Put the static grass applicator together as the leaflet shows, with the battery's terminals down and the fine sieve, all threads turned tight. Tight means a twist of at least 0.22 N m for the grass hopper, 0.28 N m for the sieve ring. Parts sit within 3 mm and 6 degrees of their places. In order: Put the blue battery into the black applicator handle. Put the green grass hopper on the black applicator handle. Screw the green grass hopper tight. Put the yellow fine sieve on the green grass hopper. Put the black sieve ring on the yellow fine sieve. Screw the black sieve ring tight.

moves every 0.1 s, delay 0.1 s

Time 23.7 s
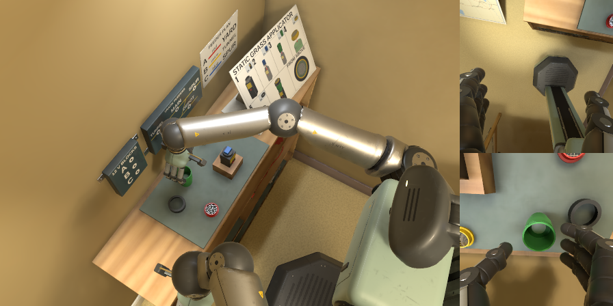C561 R461779393500600500457500410064t500458645i523540647m500540647r477540647e536695384 L483722283501600500545500589126t500576645i523426647m500426647r477426647e521647217

hold
hold
hold
hold
R503500500
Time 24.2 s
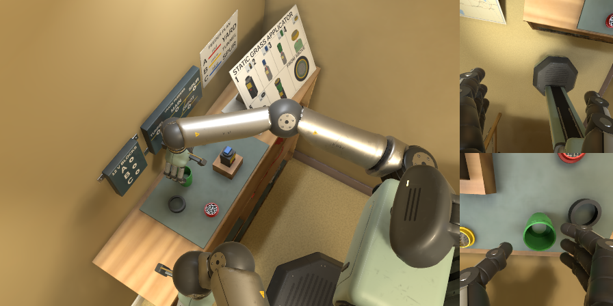C561 R461778393500600500457500410064t500458645i523540647m500540647r477540647e536695384 L484722284501600500545500589126t500576645i523426647m500426647r477426647e521647217

R503500501
hold
hold
hold
R502505497499500500500
R502511496
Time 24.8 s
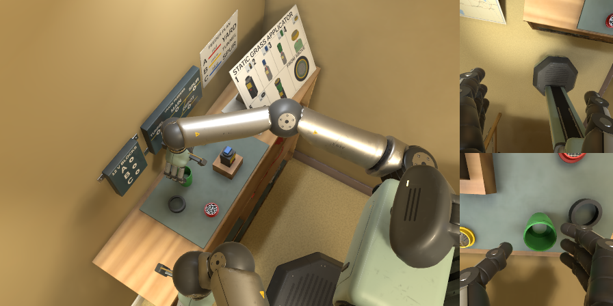C561 R461778393500600500457500410064t500458645i523540647m500540647r477540647e537695385 L484722284501600500545500589126t500576645i523426647m500426647r477426647e521647217

R503516497
R503517499
R502515500
R502509501
R502504500
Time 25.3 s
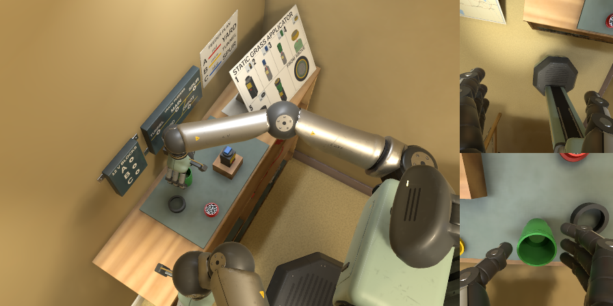C561 R461787392500600499457500410064t500458645i523540647m500540647r477540647e536700386 L484722284501600500545500589126t500576645i523426647m500426647r477426647e521647217

R502501500
hold
hold
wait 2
R503498501
hold
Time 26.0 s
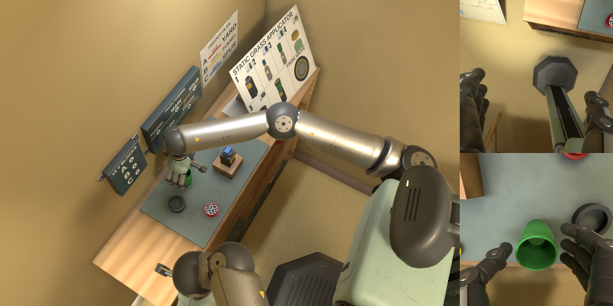C561 R461788392500600500457500410064t500458645i523540647m500540647r477540647e536700386 L484722284501600500545500589126t500576645i523426647m500426647r477426647e521648217

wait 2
Rt500504500i500496500m500496500r500496500
Rt500507500i500493500m500493500r500493500
Rt500510500i500490500m500490500r500490500
Rt500512500i500489500m500489500r500489500
Rt500503500i500498500m500499500r500498500
